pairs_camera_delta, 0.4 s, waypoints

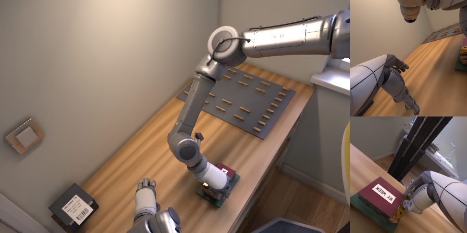R 144 254 934, 8 65 76, 85 35 -40, 9, tips 17 38 133, 26 65 135, 6 61 134, -11 45 61. L -68 293 939, 14 36 92, 27 88 -39, 104, tips 9 10 133, 25 -112 135, 6 -113 135, -11 -113 131. Base. Camera 956, -9 -66 -75

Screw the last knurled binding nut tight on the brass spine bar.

R: position x=+2 y=-1 z=+0 rotation rx=+3.6 ry=+31.9 rz=+37.3 grip=-9 thumb thumb_x=-1 thumb_y=+9 thumb_z=-3 index index_x=-1 index_y=-5 index_z=-1 middle middle_x=+0 middle_y=-3 middle_z=-1 ring ring_x=+0 ring_y=+2 ring_z=+0 | L: position x=+0 y=+0 z=+0 rotation rx=-0.1 ry=+0.0 rz=+0.0 | base forward=+0 left=+0 turn_left=+0.0
